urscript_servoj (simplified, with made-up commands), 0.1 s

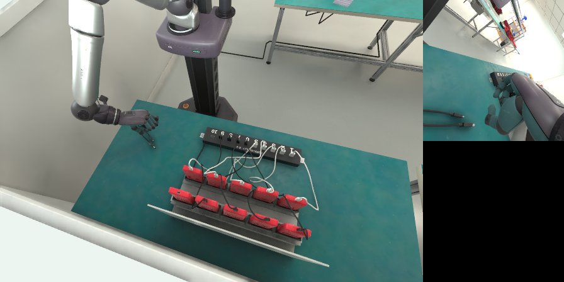R joints 14 60 -6 82 -138 -83 3, 498 -7 90, 11 36 -93, -64 74 21, 7, tips 18 31 107, 18 63 108, 6 43 75, -10 40 66, -21 39 59. Torso joints 743. Base. Camera 796 372 754, -42 -18 -89, -28 96 -6
servoj([0.2367, 1.0396, -0.1027, 1.4256, -2.4032, -1.4419, 0.0561])
rq_move(236)
set_thumb([0.018, 0.031, 0.107])
set_index([0.018, 0.063, 0.108])
set_middle([0.006, 0.043, 0.075])
set_ring([-0.010, 0.040, 0.066])
set_little([-0.021, 0.039, 0.059])
set_torso([0.743])
set_base([0.000, 0.000, 0.0000])

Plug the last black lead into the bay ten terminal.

servoj([0.2473, 1.0836, -0.0930, 1.3724, -2.4880, -1.4357, -0.1353])
set_index([0.017, 0.063, 0.108])
set_middle([0.006, 0.044, 0.075])
set_ring([-0.010, 0.040, 0.067])
set_base([0.000, 0.000, 0.0004])
